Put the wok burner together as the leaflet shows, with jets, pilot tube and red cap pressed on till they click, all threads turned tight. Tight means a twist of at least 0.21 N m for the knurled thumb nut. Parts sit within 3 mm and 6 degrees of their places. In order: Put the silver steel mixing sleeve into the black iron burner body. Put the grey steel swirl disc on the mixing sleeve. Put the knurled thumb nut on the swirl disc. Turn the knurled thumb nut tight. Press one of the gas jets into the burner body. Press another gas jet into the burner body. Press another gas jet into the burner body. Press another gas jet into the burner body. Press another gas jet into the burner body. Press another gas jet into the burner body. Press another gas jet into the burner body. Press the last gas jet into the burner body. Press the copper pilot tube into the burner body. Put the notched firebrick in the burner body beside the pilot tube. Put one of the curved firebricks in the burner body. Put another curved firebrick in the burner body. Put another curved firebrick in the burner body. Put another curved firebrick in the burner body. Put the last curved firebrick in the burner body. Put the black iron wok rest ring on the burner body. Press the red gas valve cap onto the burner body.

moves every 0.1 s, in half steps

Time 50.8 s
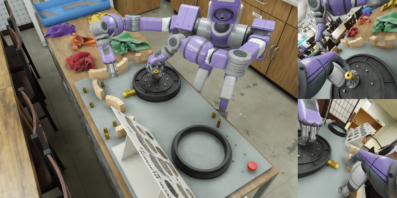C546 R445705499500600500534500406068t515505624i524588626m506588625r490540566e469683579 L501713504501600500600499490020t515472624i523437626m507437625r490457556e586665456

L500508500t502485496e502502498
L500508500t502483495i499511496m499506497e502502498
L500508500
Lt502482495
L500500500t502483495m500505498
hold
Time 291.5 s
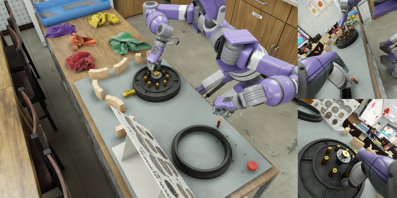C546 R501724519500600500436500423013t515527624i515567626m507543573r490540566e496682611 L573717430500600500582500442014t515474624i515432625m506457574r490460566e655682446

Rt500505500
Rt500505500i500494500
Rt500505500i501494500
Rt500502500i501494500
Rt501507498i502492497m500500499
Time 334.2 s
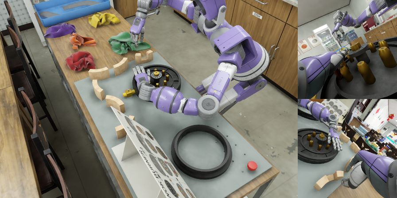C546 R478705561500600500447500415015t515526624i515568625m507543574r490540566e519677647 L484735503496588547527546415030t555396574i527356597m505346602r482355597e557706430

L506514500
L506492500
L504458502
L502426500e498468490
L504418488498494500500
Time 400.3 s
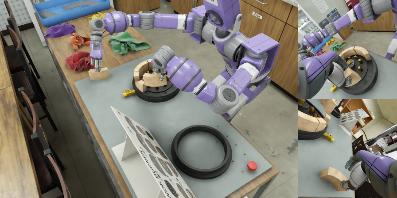C546 R420714520475597496515500401040t515520624i523574625m506575625r490540566e490678577 L507699478500600500523500403019t513469624i523435625m505434625r490457556e567680418

hold
hold
Lt505461480m500521489
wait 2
L504504500500500512500
L506514500498498520500
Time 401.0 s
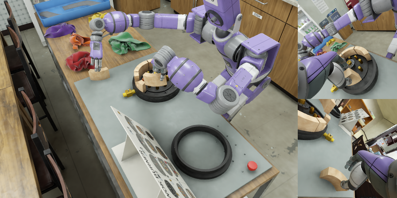C546 R420714520475597496515500401040t515520624i523574625m506575625r490540566e490678577 L507699478497600500522501403019t512469624i523435625m509434625r490457556e568681418

L504532500t507461481m497522489
L502550500
L500556500
L500550498t508461480i498519493m495523488
L500534500
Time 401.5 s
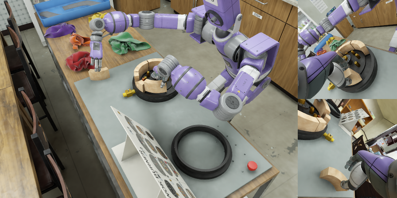C546 R420714520475597496515500401040t515520624i523574625m506575625r490540566e490678577 L508712477492600499523501403019t512469624i524436625m510435625r490457556e571689415

L500518500500500502500
L500506498t509461480
L500502496
L500508498
L500512500e504500498
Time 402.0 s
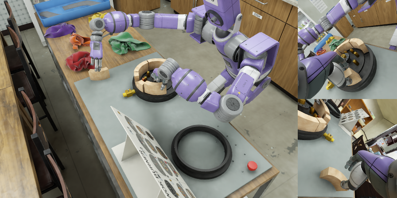C546 R420714520475597496515500401040t515520624i523574625m506575625r490540566e490678577 L508714477491600499523501403019t513469624i525436625m510435625r490457556e572690415

L502516500
L502518500t510461480
L500518500
L500518500
hold
hold
Lt511460479m495524487
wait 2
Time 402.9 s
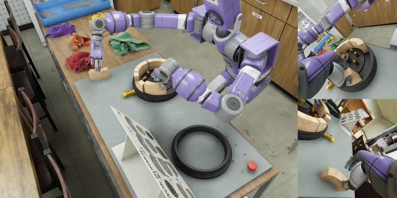C546 R420714520474597496515500401040t515520624i523574625m506575625r490540566e490678577 L508715478490599499523501403019t514469624i525436625m511435625r490457556e572690415

L502508500
L502496500t512460479m494524487
L502490500
L502486500502500500500
L500484500
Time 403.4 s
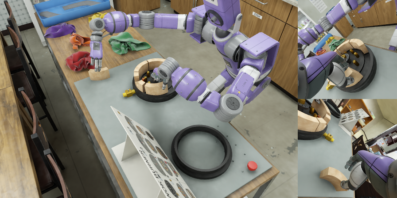C546 R420714520475597496515500401040t515520624i523574625m506575625r490540566e490678577 L508713478491600499523501403019t520470624i525435625m511437625r490457556e572689415

L498488500
L498492500
L500496500t503459479
hold
hold
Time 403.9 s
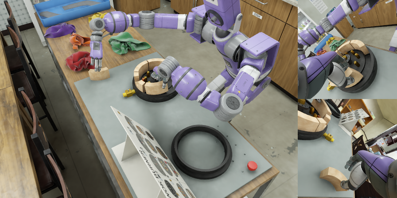C546 R420714520475597496515500401040t515520624i523574625m506575625r490540566e490678577 L508712478491600499523501403019t521470624i525435625m511437624r490457556e572689415

hold
hold
hold
L498496500496504508500
L498494502494510516500
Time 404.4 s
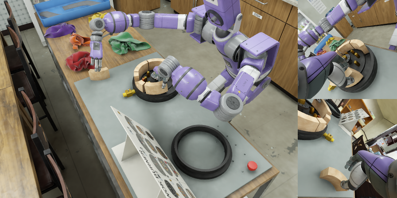C546 R420714520475597496515500401040t515520624i523574625m506575625r490540566e490678577 L507712478488599498521500402019t520470624i525435625m511437625r490457556e572688415

L498494502494512516500
L500496502496508512500
L500496500498504508500t502459479i496519493m494521488
L500498500
hold
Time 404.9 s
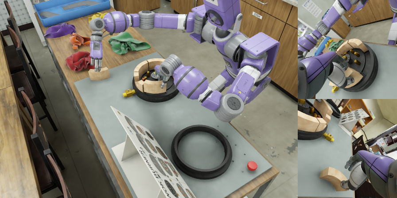C546 R420714520475597496515500401040t515520624i523574625m506575625r490540566e490678577 L507711478480598496516499401019t520470624i525435625m511437624r490457556e573689415

hold
hold
hold
hold
L502500500500506498500
L502504498502510498500
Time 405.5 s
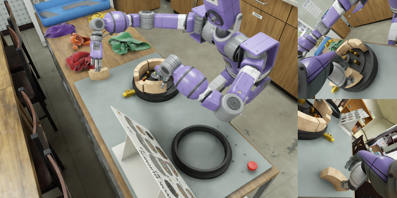C546 R420714520475597496515500401040t515520624i523574625m506575625r490540566e490678577 L507711478481598496514499401019t520470624i525435625m511437624r490457556e572689415

L500510498
L500512500t501459479
L500508498500500500500
L500504496
L500504498
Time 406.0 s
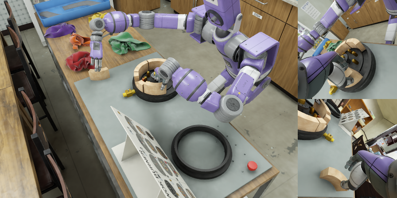C546 R420714520475597496515500401040t515520624i523574625m506575625r490540566e490678577 L507714477481598498511500401019t519470624i525435625m511437624r490457556e573691415

L500508500
L502510502
L502508504
hold
hold
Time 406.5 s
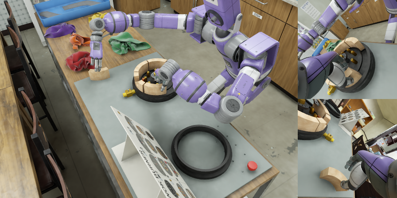C546 R420714520475597496515500401040t515520624i523574625m506575625r490540566e490678577 L507717478481598498511500401019t519470624i525435625m511437624r490457556e573692415

L500498500
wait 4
R500512502 L500502500500500500500t500478492i499509497m496512495
R500524502 Lt501500500i500501500m500501500
R500536502 Lt500501500i500499500m500499500
R500542500t500503500i500498500m500498500 Lt500501500i500498500m501498500
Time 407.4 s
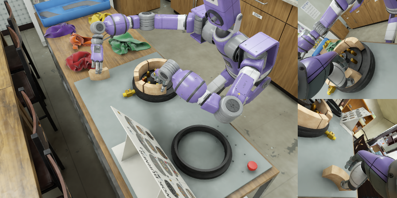C546 R420720520475597497515500401040t515520624i523574625m506575625r490540566e490681578 L507717478481598498511500401023t519473625i525434625m511436625r490457556e573692415

R500536500t500508500i500492500m500492500 Lt500500499i500498500m501498499
R500524502t500512500i500488500m500488500 L500496500t500501500i500497500m501497500
R500512502t500511500i500488500m500488500 L500480500t498507499i499493500m500494500r500501504e498482498
R500504500498500500500t500503500i500499500m500499500 L502460498t497508500i499494500m497494501r500503506
Rt501511497i499496499m500497498r500500498 L506440488t497504500i499497500r500502508
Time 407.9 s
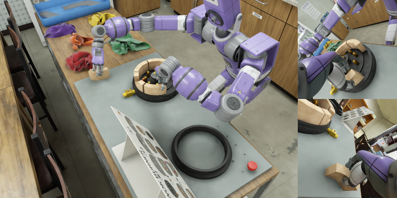C546 R420724520474597496515499401022t515528625i524565626m507565626r490540566e490684578 L507711477481598498511500401037t517479624i524427625m509429625r490459560e572689415

Rt502522492i498492497m499492496r500500497 L514432474i499501500
Rt503526490i498488496m499488495 L530452446t498499500m498499500r500500504
Rm499488495r500500497 L543482420t499499500m498500500
Rt503525490i499485495m500486494r500500497 L549498410r500500502e572502463
L551500408e578500465
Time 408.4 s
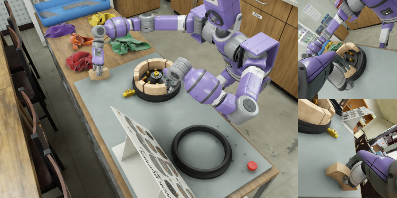C546 R420725520475597496515499401019t516531624i524565625m507564625r490540561e490684578 L518702459481598498511500401036t515479624i524428625m506428625r490460566e584685408

Rr500500497 L551502406e576502471
Rt502526490m499487495 L549510412e568506479
L537538432e558518486
Rr500501498 L524564454e548524492
L510562480e530522496
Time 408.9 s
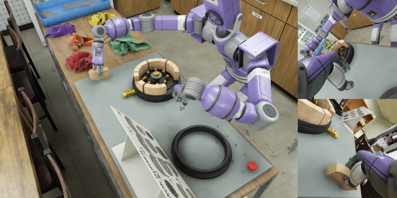C546 R420725520475597496515499401019t515530624i524564625m507564625r490541558e490684578 L528712441481598498511500401035t515478624i524428625m506428625r490460566e602689403

L504548494e512516500
Rr500501499 L500526498
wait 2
Rr500501499
R500498500
R500480500
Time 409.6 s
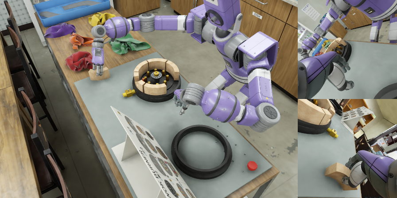C546 R420725520475597496515499401019t515530624i524564625m507564625r490543556e490684578 L528717441481598498511500401035t515478624i524428625m506428625r490460566e604691403

R502458500
R506428498500494500500
R510404496500488500500e500448484
R524396492500484500500
R540402488500480500500
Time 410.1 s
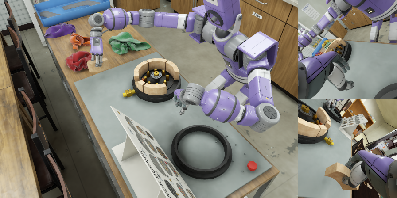C546 R423705519475597494523499403019t515530624i524564625m507564625r490543556e490674576 L528717441481598498511500401035t515478624i524428625m506428625r490460566e604691403

R564418481500478500500
R582442475500478500500
R594470473500478500500
R602488469500478500500
R604498467500480498500e510506536
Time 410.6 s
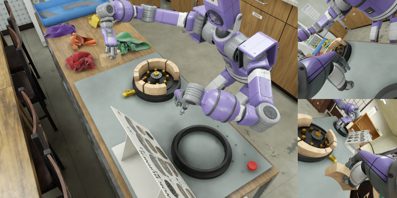C546 R443692514476596489541500409019t515530624i524564625m507564625r490543556e492672585 L528716441481598498511500401035t515478624i524428625m506428625r490460566e604691403

R606500467500478498500e510502530
R604500469500478498500e508504522
R602500467498478498500e504506512
R604500467498478498500e502504506
R604500467500478498500
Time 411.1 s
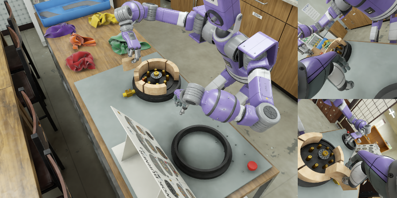C546 R474692504479596484560500420019t515530624i524564625m507564625r490543556e494673591 L528716441481598498511500401035t515478624i524428625m506428625r490460566e604691403

R606500467500478498500
R606498467500478498500
R606498467500478498500e494492484
R604498467500478498500t504526490
R602502469500478498500
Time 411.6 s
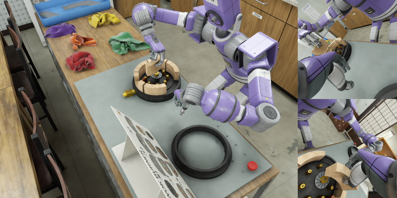C546 R503692496483597481575500434019t515530624i524564625m507564625r490543556e492672586 L528717441481598498511500401035t515478624i524428625m506428625r490460566e604691403

R600504467498480498500
R582512473498484498500
R562518481500490500500e494496474
R536520490500496500500
R518518496
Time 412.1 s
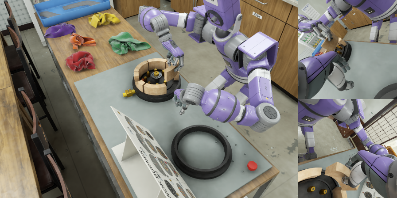C546 R523696489485597479583500444019t517530624i524564625m507564625r490543556e490671578 L528716441481598498511500401035t515478624i524428625m506428625r490460566e604691403

R504516498
R500510500
R500504500
hold
hold
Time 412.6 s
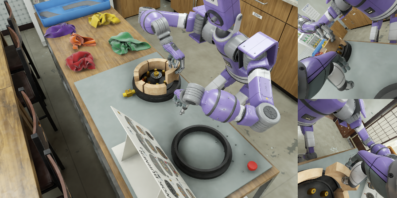C546 R524699489486597478583500444019t517530624i524564625m507564625r490543556e490673578 L528716441481598498511500401035t515478624i524428625m506428625r490460566e604691403

Rt501526490
hold
hold
hold
R500502498500496502500
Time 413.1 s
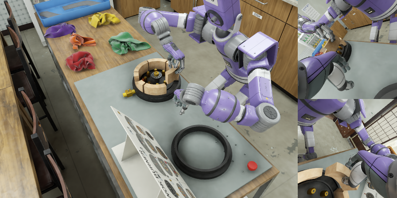C546 R524699489486597478583500444019t516530624i524564625m507564625r490543556e490673578 L528717441481598498511500401035t515478624i524428625m506428625r490460566e604691403

R498508498502494502500
R498530498502496502500
R500550500
R502558502
R502550500e500520512
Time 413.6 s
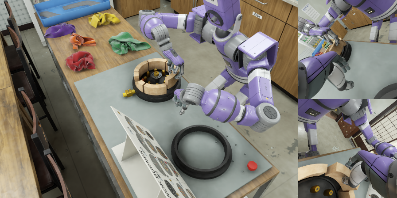C546 R524709489485597479584501446019t516530624i524564625m507564625r490543556e490678578 L528717441481598498511500401035t515478624i524428625m506428625r490460566e604691403

R502534500
R500516500
R502508500
R504504498
R504504498
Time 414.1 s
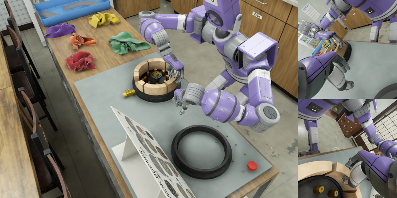C546 R524715489485597479584501446019t516530624i524564625m507564625r490543556e490680579 L528716441481598498511500401035t515478624i524428625m506428625r490460566e604692403

R500506500
R498508502
R498508502
hold
hold
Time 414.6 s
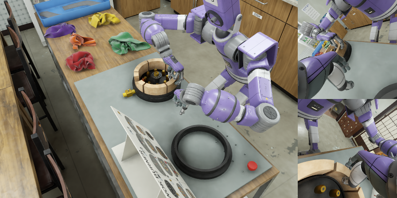C546 R524717489485597479584501446019t516530624i524564625m507564625r490543556e490682579 L528716441481598498511500401035t515478624i524428625m506428625r490460566e604692403

hold
hold
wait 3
R500502500t501514496i499493498m499493498 L506490488t500496500i500504500m500504500
Rt499500500i500499500m500499500 L512480472500498498500
R500502500t500499500i500501500m500501500 L522478450500492496500t500496500i500504500
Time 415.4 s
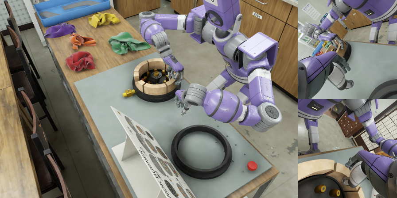C546 R524717489485596479584501446021t516528624i524564625m507564625r490543556e490682579 L530714437482598498513500401029t515475624i524431625m506432625r490460566e605691403

Rt500499500i500502500m500502500 L533484430500488494500t500494499m500503499r500500499e542482494
R500500500t500499500i500503500m500503500 L539492414502486494500t500499500m500501500r500501500e548482494
R500496500t500498500i500503500m500503500 L543496406502484492500t500494499i500503500m500504499r500500499
R500482500t500494500i500505500m500506500r500499504 L543500406500484492500t501486496i499508498m500508497r500500497
R500462498t500499500i499500500m499500500r500499505 L541500408500484492500t500502500i500499500m500499500r500500501
